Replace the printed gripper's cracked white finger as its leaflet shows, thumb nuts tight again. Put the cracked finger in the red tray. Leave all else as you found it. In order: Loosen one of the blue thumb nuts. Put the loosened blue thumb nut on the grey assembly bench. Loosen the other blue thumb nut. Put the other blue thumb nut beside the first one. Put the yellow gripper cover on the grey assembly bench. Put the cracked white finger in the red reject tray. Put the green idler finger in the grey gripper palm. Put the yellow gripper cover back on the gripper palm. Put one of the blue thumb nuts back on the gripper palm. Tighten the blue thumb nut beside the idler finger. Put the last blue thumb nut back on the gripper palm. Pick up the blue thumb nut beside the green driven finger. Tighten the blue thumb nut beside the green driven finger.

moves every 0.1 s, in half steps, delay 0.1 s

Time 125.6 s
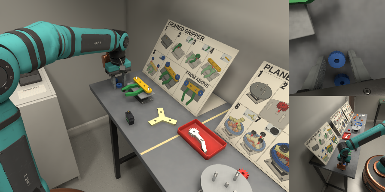C539 R475642449500600500416500446042

hold
R499498497500500500482
hold
hold
hold
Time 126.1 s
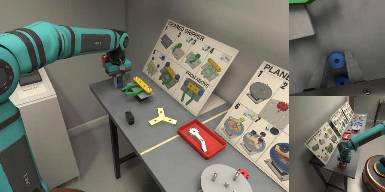C539 R475642449500600500416500446029

R499492497
R499468497500500500493
R499438497500500500504
R503402495500496500500
R509382490500490500500
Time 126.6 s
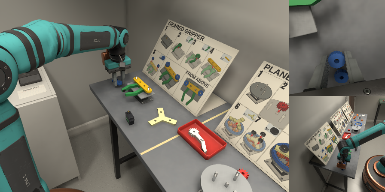C539 R474636449500600500416500446029

R531382472500472500500
R553396454500454500500
R579430433500434500500
R595462420500424500500
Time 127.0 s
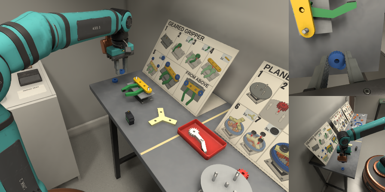C539 R480619444500600500426500432029

R605486412500418500500
R606496410500416500500
R604500411498422499500
R598506416499434497500
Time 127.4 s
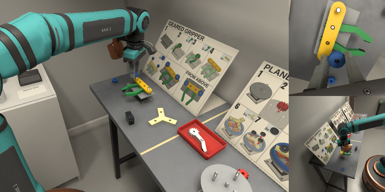C539 R496616431499600501464500407029

R576516433499452497500
R554524452499470497500
R530522474
R513514487498494499500
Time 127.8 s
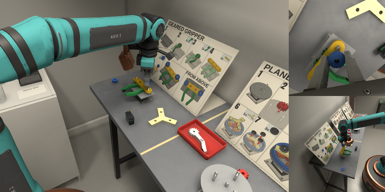C539 R509619420500600501490500400029

hold
hold
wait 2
R498500499
R498502499
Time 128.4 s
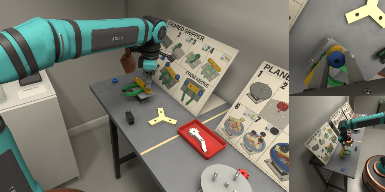C539 R510620420500600500491500400029

R498504499
R498504499
R498506499
R498506499
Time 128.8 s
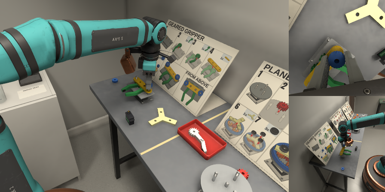C539 R509620420500600500491500400029

R499508497
R499510497
R499510497
R498508499
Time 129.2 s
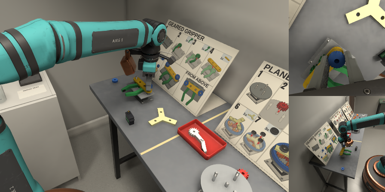C539 R509622420500600500491500400029

hold
hold
R499500497500544500500
R499500497500586500500
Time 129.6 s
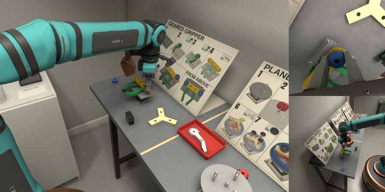C539 R509623420500600500491500400029

R501500498500622500500
R501500498500634500500
R501500498500638500500
R499500497500640500500
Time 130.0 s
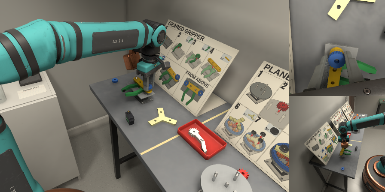C539 R509623420500600500433500426029

R499500497500640500500
R499500497500640500500
R499500497500640500500
R499500497500640500500
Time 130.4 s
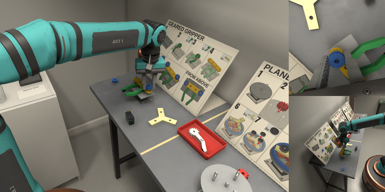C539 R509623420500600500400500504029

R499500497500640500500
R499500497500640500500
R499500497500640500500
R499500497500640500500
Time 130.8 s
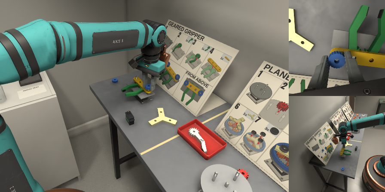C539 R510623420500600500432500573029

R499500497500640500500
R499500497500640500500
R499500497500640500500
R498500499500640500500
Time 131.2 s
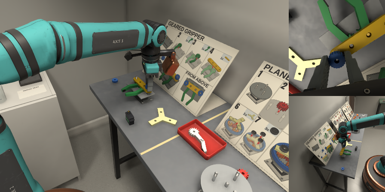C539 R510623420500600500493500600029

R498500499500640500500
R498500499500640500500
R498500499500640500500
R498500499500638500500
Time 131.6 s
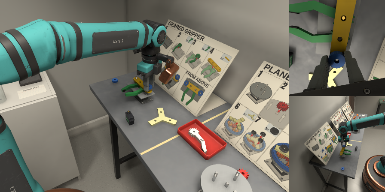C539 R510623420500600500565500576029

R498500499500638500500
R498500499500640500500
R498500499500640500500
R500500500500632500500
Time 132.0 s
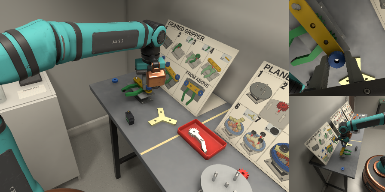C539 R509623420500600500600500509029

R500500500500596500500
R500500500500554500500
R500500500500522500500
hold
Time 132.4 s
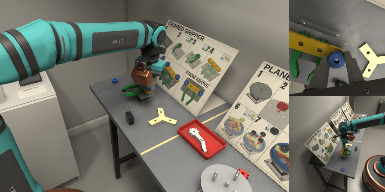C539 R509623420500600500591500459029

hold
hold
R498498499
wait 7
R498498499500500500511
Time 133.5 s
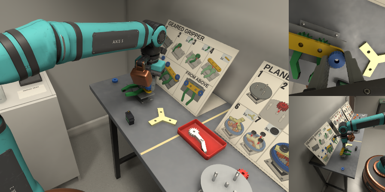C539 R509623420500600500591500457029

hold
hold
hold
R499498497500490500500
R499498497500450500500
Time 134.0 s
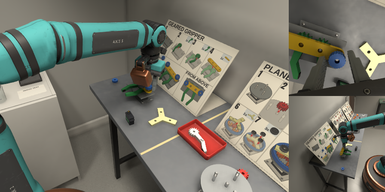C539 R509623420500600500591500458040

R501500498500406500500
R500500500500372500500
R500500500500358500500
R498498499501354498500
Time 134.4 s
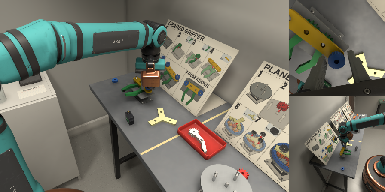C539 R510623420500600500599500517040

R499498497501354498500
R499496497502354501500
R498498499500354500500
R498498499500354500500
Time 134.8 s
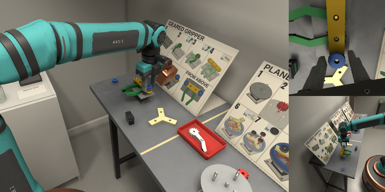C539 R510623420500600500563500577040

R498498499501354498500
R499496497500354500500
R499498497500354500500
R498498499500354500500
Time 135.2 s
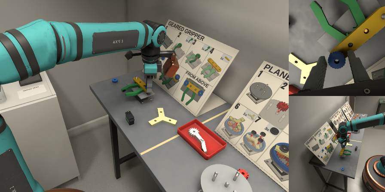C539 R510623420500600499476501597040

R498498499502354501500
R498496499502354501500
R499498497502354501500
R499498497500354500500
